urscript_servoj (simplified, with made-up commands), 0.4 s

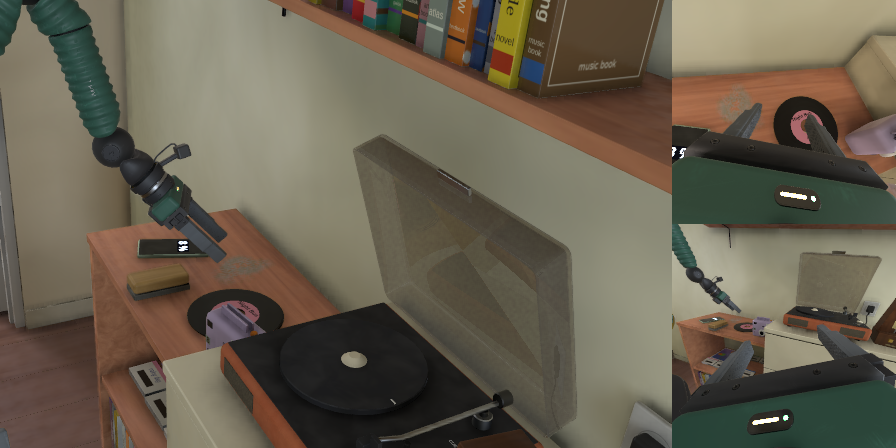R joints 81 43 8 135 58 82 -15, 324 -281 1019, 69 72 -7, 70 -64 33, 110. L joints 51 35 21 133 152 27 -1, 509 371 909, 71 4 -70, 10 -99 4, 75. Torso joints 643. Base. Camera 656 -939 1626, 5 89 -45, 100 -1 9
right: servoj([1.4177, 0.7514, 0.1437, 2.3603, 1.0138, 1.4342, -0.2592])
right: rq_move(0)
left: servoj([0.8944, 0.6053, 0.3604, 2.3166, 2.6448, 0.4739, -0.0235])
left: rq_move(81)
set_torso([0.643])
set_base([0.000, 0.000, 0.0000])

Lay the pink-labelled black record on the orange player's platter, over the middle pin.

right: servoj([1.4185, 0.7509, 0.1433, 2.3602, 1.0116, 1.4360, -0.2590])
left: servoj([0.5323, 0.7569, 0.0752, 2.2222, 2.8217, 0.5915, 0.0097])
set_base([0.000, 0.000, -0.0002])
